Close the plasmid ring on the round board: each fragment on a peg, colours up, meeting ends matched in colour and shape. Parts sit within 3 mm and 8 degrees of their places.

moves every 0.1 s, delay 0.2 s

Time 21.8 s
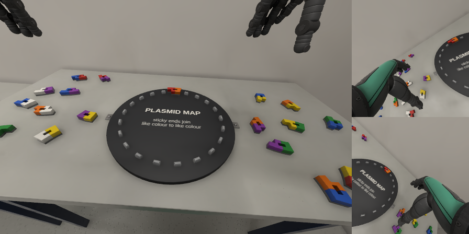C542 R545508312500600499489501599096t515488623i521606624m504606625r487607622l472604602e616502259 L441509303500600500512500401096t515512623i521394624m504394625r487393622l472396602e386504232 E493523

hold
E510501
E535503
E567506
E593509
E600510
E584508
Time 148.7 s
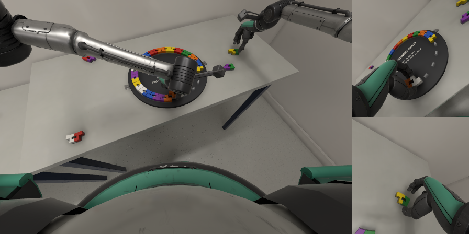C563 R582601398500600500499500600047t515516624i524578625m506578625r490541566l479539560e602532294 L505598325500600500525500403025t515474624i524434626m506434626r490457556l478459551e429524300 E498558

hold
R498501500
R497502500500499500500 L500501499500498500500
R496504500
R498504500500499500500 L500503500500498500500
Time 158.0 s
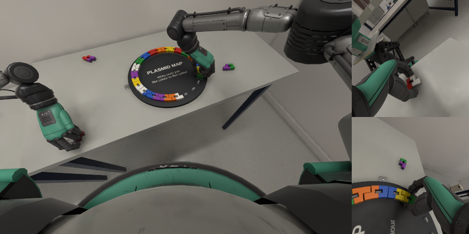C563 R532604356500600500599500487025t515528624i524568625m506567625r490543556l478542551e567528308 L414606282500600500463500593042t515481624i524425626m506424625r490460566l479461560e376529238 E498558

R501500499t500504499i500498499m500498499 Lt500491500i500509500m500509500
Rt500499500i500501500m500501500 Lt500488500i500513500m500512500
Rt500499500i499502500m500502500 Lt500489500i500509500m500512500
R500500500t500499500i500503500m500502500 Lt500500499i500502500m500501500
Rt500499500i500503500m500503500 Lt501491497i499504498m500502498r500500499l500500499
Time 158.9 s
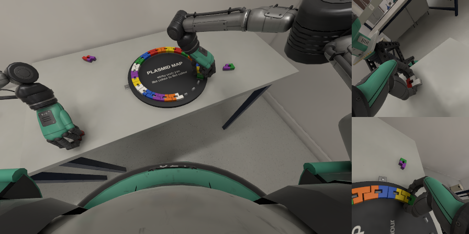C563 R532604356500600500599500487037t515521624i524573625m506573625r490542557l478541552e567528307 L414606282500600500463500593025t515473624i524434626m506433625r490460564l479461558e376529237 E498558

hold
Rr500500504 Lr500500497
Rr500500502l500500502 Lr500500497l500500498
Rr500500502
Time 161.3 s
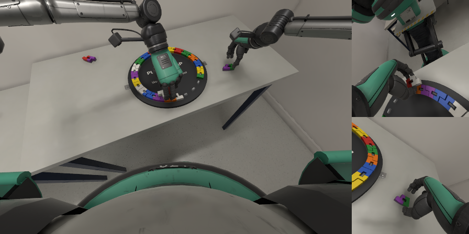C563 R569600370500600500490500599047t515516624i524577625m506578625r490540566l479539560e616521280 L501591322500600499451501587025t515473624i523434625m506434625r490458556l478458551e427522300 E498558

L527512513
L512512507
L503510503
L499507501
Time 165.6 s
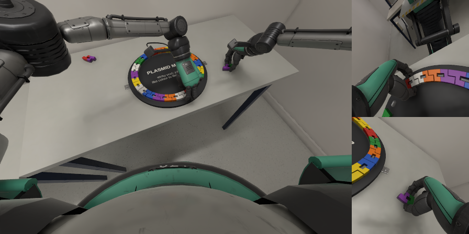C563 R569607371500600500488500599026t515525625i524567625m506567625r490540566l479539559e615524282 L514603328500600500447500585030t513476624i524432625m506431625r490457556l478458551e441531302 E498558

Rt502522493i499490497m499490496r500500497 Lt501504500i500493500m500497500r500501502l500501501
Rt502522493m499489496r500500497l500500498 Li500493500r500500504l500500503
R500499500l500500498 Lt501503500i500493500m501496500r500501505l500501504
Rr500500497l500500498 Li500495500r500501503l501503504
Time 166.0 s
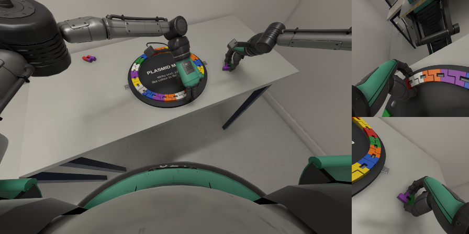C563 R569607371500600500488500599025t515527624i524567625m506567625r490540562l479540556e615524282 L514603328500600500447500585038t514480624i524426625m506428625r490458558l478459552e441531302 E498558

Lr500503504l501502505
Rr500501497l500501498 Li500499500m500499500r500502504
L500499500i500503500
Lr500500502l500500502
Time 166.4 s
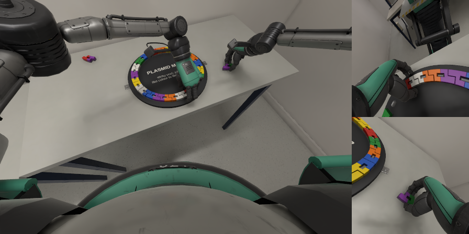C563 R569607371500600500488500599025t515527624i524567625m506567625r490540559l479540554e615524282 L514603328500600500447500585042t515481624i524422625m506426625r490460563l479461558e441531302 E498558

Rr500501498l500501498 Li500503500r500500502
hold
R500497500 L500497500t500504500i500497500m500496500
R500487499r499501499 L500487500
R498476498500498500500 L497477501500498500500
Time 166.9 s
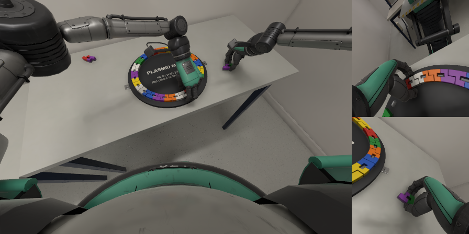C563 R569607371500600500488500599025t515527624i524567625m506567625r490542556l478542551e615524282 L514603328500600500447500585041t515481624i524425625m506426625r490460566l479461560e441531302 E498558

R490472493500493500500 L488473505500493500500
R479473486500485500500 L475475511500486500500e470485495
R464474477500474500500 L456481521500477500500e456486490
R453476470500465500500 L441489528500469500500e446489484
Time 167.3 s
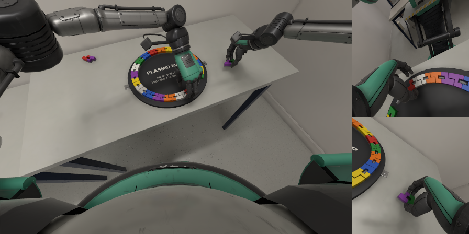C563 R566598369500600500482500598025t515527624i524567625m506567625r490542556l478542551e617521279 L511594329500600500442500581048t514484624i524422625m506422625r490460566l479461560e434526301 E498558

R447485467500461500500 L433495531499465500500e445494479
R447496466500460500500 L433499532499464499500e450497476
R449504467500461500500 L434499533500464500500e456498474
R454511470500465500500 L434500532500464500500e463499476
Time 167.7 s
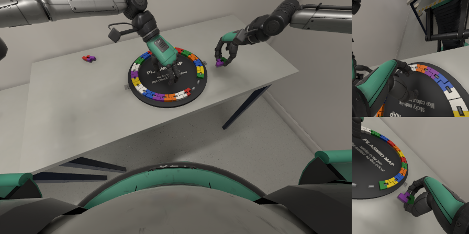C563 R547590357500600500438500579025t515527624i524567625m506567625r490542556l478542551e617519279 L487590341500600500413500549048t514484624i524422625m506422625r490460566l479461560e413523293 E498558

R465513478499474500500 L434500532500464500500e469498477
R478514485499483501500 L434500532501464500500e474498479
R490512493499492501500 L434499532501464501500e479500482
R497510498 L434499532500464501500e484499484
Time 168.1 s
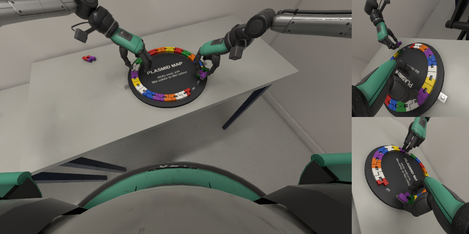C563 R531594346501600500411501545025t515527624i524567625m506567625r490542556l478542551e613522284 L460590354501600499400501499048t514484624i524422625m506422625r490460566l479461560e399523284 E498558

R500506500500500500500 L434500532500464501500e489500489
R501504500 L434501533501464501500e493500493
R500502500 L434504533501464501500e497502496
L435508532501465501500e503503504
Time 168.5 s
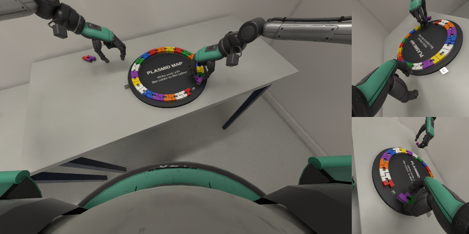C563 R529597345500600500409500541025t515527624i524567625m506567625r490542556l478542551e612523285 L432590368500600499414500449048t514484624i524422625m506422625r490460566l479461560e394523279 E498558

L438512531500466501500e509507509
L444513528501469501500e512509513
L459513521501477501500
L475512514501486501500
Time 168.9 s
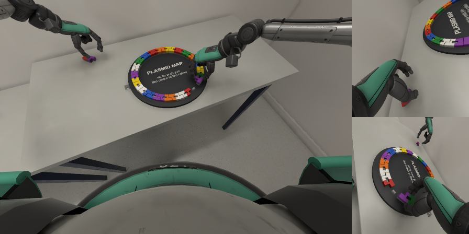C563 R529598345500600500409500541025t515527624i524567625m506567625r490542556l478542551e612523285 L406594381501600499449500414048t514484624i524422625m506422625r490460566l479461560e397526282 E498558

L490511507500494501500
L498508503
hold
L501501500
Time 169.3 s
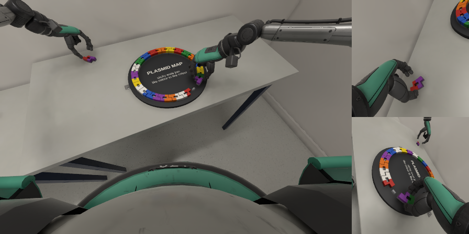C563 R529598345500600500409500541025t515527624i524567625m506567625r490542556l478542551e612523285 L396599386500600499465500406048t514484624i524422625m506422625r490460566l479461560e401529285 E498558

hold
hold
L500500499
R500501499500499500500 L500502498
R500502498500498500500 L501503496
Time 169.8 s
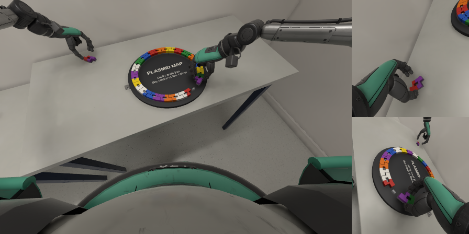C563 R529598345500600500409500541025t515527624i524567625m506567625r490542556l478542551e612523285 L396600386500600500465500406048t514484624i524422625m506422625r490460566l479461560e401530285 E498558

R500503499500498500500 L501504496
R500504500 L500504498
R500505500 L500505500
R500505500 L500505500t501498500i500501500m500501500
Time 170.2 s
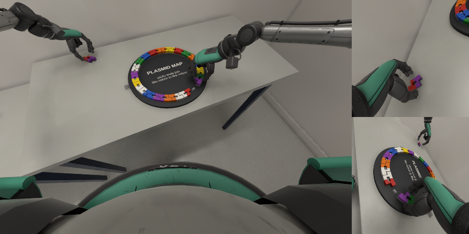C563 R529600345500600500408500539025t515527624i524567625m506567625r490542556l478542551e612524286 L396601385500600500465500406048t514484624i524422625m506422625r490460566l479461560e399530284 E498558

R500506500 L500505500t501497500
R500506500 L500505500t501491500i500504500m500503500r500500499l500500499
R501506500 L500505500t500499500i500502500r499500500l501500500
R501505500 L500504500t500494500i500503500m500503500r500500499l500500499
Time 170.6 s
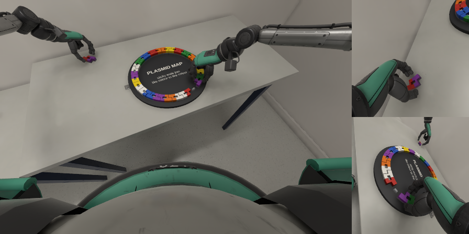C563 R529602345500600500408500539025t515527624i524567625m506567625r490542556l478542551e611525286 L397604385500600500465500406043t515481624i524423625m506423625r490460566l479461560e400531284 E498558

R501505500 L500504500t499503500i500500501m500501500r500500501l500500501
R501505500 L500504500
R500504500 L500503499i500499500m500499500
Lt500502500
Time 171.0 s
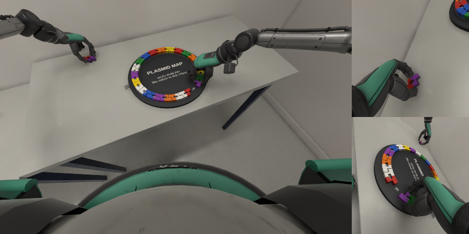C563 R529604345500600500408500539025t515527624i524567625m506567625r490542556l478542551e611526286 L396606385500600500465500406040t515480624i524425626m506425625r490460566l478461560e401533285 E498558

hold
hold
R501501499t501520494i499491498m500490497r500501500 L500500501t500499500i500501500m500501500
R501499499t501509498i499496499m500496499 L501500501t500494500i500507500m500506500
Rt500499500i500501500m499500500r500499500 Lt500488500i500512500m500511500
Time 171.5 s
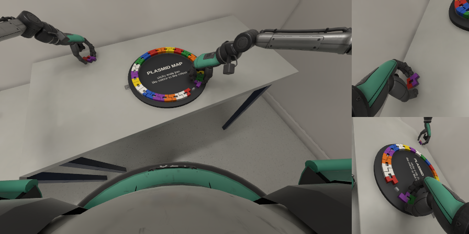C563 R529604345500600500408500539025t515527624i524567625m506567625r490542556l478542551e611526286 L396606385500600500465500406042t515482624i524424625m506424625r490460567l478461560e401533285 E498558

Rm500501500r500499500 Lt500489500i500512500m500511500
Rt500498500i500501500m500501500 Lt500490500i500505500m500510500
Rt500498500i500502500m500502500 Lt501497499m500501499r500500499l501500499
R500500500t500496500i500504500m500503500 Lt502487496i499505498m500504497r500500498l501500498
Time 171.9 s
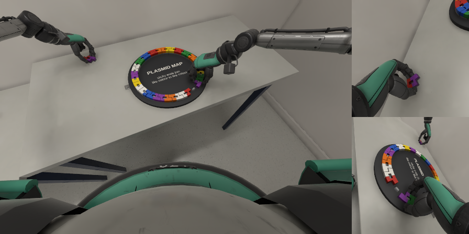C563 R529604345500600500408500539029t515525624i524569625m506569626r490542556l478542551e611526286 L397606385500600500465500406027t514475625i524434626m506434626r490460567l478461560e401533285 E498558

Rt500495500i500506500m500506499r500500503l500499504 Lt503479493i498510497m499508496r500500497l501500497
Ri500504500r500499504l500499503 Lt502477492i498511496m499510496r500500497
Rm500503500r500499507l501498506 Lt502477493i498513496m499511496r500500497l501500497
Rl500499503 Lt502478493r500500497
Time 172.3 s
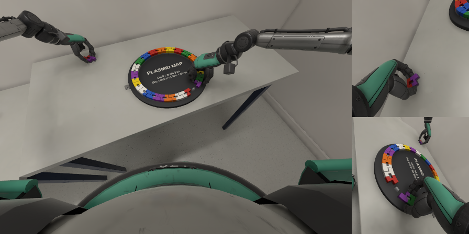C563 R529604345500600500408500539039t515521624i524574625m506574625r490541559l478541553e611526286 L397606385500600500465500406025t515473624i523433626m506433625r490460564l479461558e401533285 E498558

Rr500499504l500500503 Lr500500497l500500498
Rr500500502l500500502 Lr500500497l500500498
Rr500500502
Rr500500502 Lr500499497l500499498
Rl501500501
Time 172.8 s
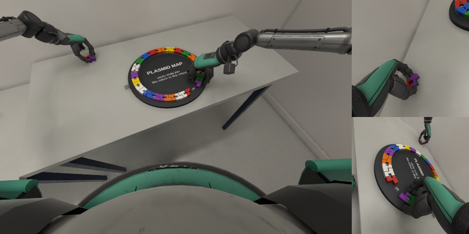C563 R529604345500600500408500539040t515520624i524574625m506575625r490540565l478540558e611526286 L397606385500600500465500406025t515473624i523433625m506434625r490460560l479461554e401533285 E498558

R500498500t500497500i500503500m500502500 L500498500
R500488499t500496500m500503500 L500488500t502478493r499499498l500499498
R502477500i500503500l500499501 L502477499
R511472502e508489491 L510472495
R524474504e512491486 L523473490r500498499l500499499
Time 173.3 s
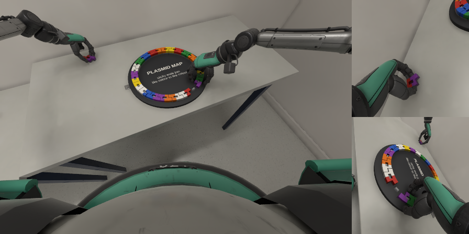C563 R529601345500600500408500539045t515517624i524577625m506577625r490540566l479540559e612525285 L397603385500600500465500406025t515473624i523433625m506434625r490459557l478459552e400530284 E498558

R543479507e518497478 L542476483
R558485510e520503475 L557479478e484476479
R566493512e518505476 L565487474500499499500e488484483
R567498512e514506480 L567495474500498499500e493493489
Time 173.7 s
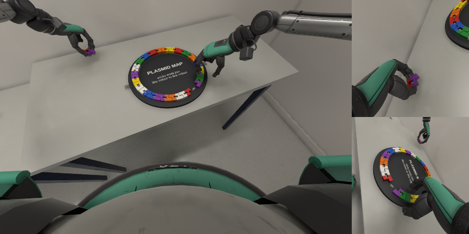C563 R542592348500600500408500539047t515516624i524578625m506578625r490540566l478539560e619523277 L409593380499600500465500406025t515473624i523433625m506434625r490457556l478458551e393520277 E498558

R566499513e510505484 L567499475500497499500e499493497
R565499513e507504488 L566501475499495500500e505494503
R563497512e504502493 L566500475499493500500e508497508
R559493511 L566499475500491499500
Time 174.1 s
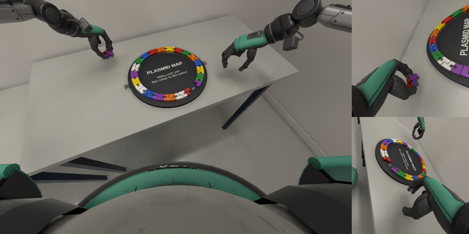C563 R569590353500600500408500539047t515516624i524578625m506578625r490540566l478539560e623525270 L436590370500600501468501405025t515473624i523433625m506434625r490457556l478458551e392516275 E498558

R544494508 L566500475500489499500
R528495505 L565500475500486500500t501478493
R513498503 L565500475499483500500e535493530
L565500475500480499500e544495533
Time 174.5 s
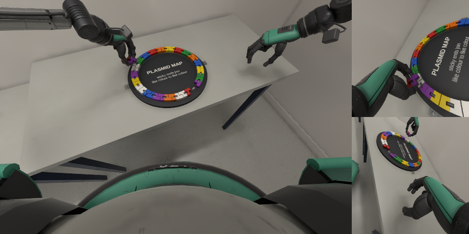C563 R590588357499600500408500539047t515516624i524578625m506578625r490540566l478539560e623526269 L463590359500600500481500402025t515473624i523433625m506434625r490457556l478458551e399515282 E498558

L566499475500476500500e555497535
R500500500501500500500 L566500475500472500500e565501534
L565500476500468500500e576504530
L564500476500464500500e583511523
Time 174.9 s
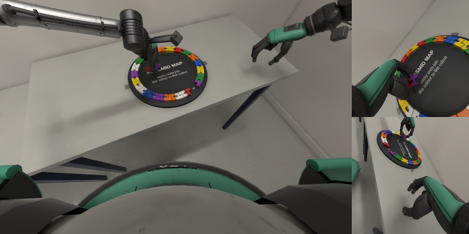C563 R593588357500600499408500539047t515516624i524578625m506578625r490540566l478539560e624526269 L490590349500600500511500401025t514473624i523433625m506433625r490457556l478458551e420513296 E498558

R499499500 L560503477500463500500e583516514
L553507479500465500500e574525505
L538510484501473500500e554531500
L523511490501483500500e534530498
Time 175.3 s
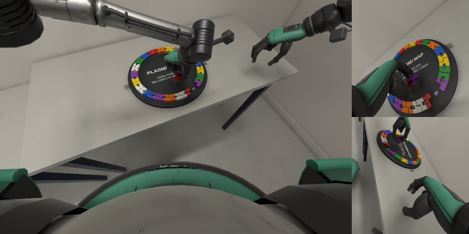C563 R592588357500600500408500539047t515516624i524578625m506578625r490540566l478539560e623526269 L515591339500600500558500418025t514473624i523433625m506433625r490457556l478458551e452520302 E498558

L509512496500492500500e514523498
L502509499e504515499
L500506500e498511499
L500505500e499510500
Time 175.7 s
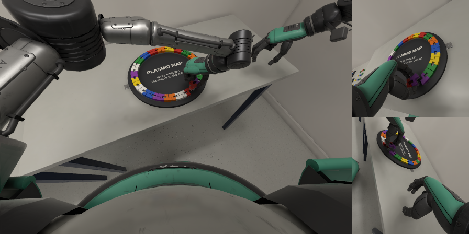C563 R592588357500600500408500539047t515516624i524578625m506578625r490540566l478539560e623526269 L524596336500600500575500433025t514473624i523433625m506433625r490457556l478458551e461530302 E498558

L500502500501500500500e499508500
Le499508500
hold
hold
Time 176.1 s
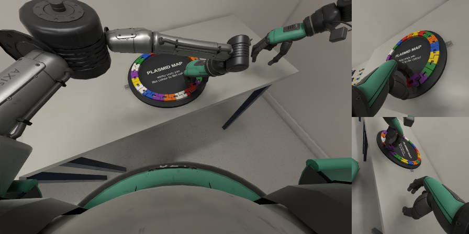C563 R592588357500600500408500539047t515516624i524578625m506578625r490540566l478539560e623526269 L524597335500600500574500433025t514473624i523433625m506433625r490457556l478458551e461533301 E498558

hold
hold
L499500501500498500500
L499500502500497500500e501508499
L499502501500497500500e501511498
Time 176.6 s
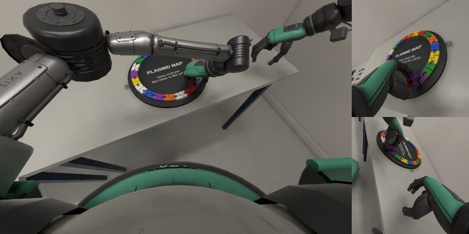C563 R592588357500600500408500539047t515516624i524578625m506578625r490540566l478539560e623526269 L524597336500600500575500433025t514473624i523433625m506433625r490457556l478458551e461534301 E498558

L500504500e500511498
L500505500
L500505500
L500505500
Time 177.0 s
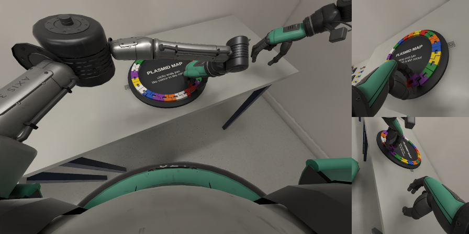C563 R592588357500600500408500539047t515516624i524578625m506578625r490540566l478539560e623526270 L524599336500600500577500436025t514473624i523433625m506433625r490457556l478458551e461538301 E498558

L500505500
L500505499
L500504499
L500505500
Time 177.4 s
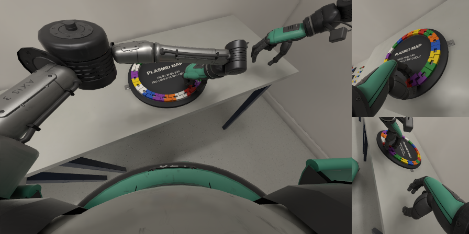C563 R592588357500600500408500539047t515516624i524578625m506578625r490540566l478539560e623526269 L524601336500600500577500436025t514473624i523433625m506433625r490457556l478458551e461539301 E498558

L500505500e499507499
L500505500e499510498
L499505500e499510498
Le499506499
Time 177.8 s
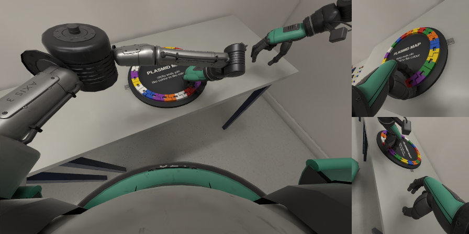C563 R592588357500600500408500539047t515516624i524578625m506578625r490540566l478539560e623526269 L524603336500600500577500436025t514473624i523433625m506433625r490457556l478458551e461541300 E498558

hold
L500500500
R500499501
hold
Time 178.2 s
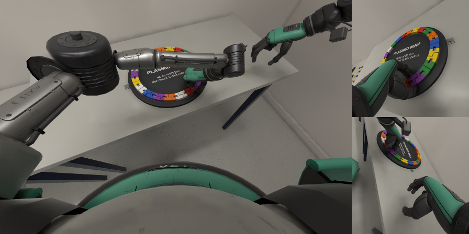C563 R592587357500600500408500539047t515516624i524578625m506578625r490540566l478539560e623526270 L524603336500600501577500436025t514473624i523434625m506433625r490457556l478458551e461542300 E498558

hold
hold
hold
Lt501486496i500508498m500507498
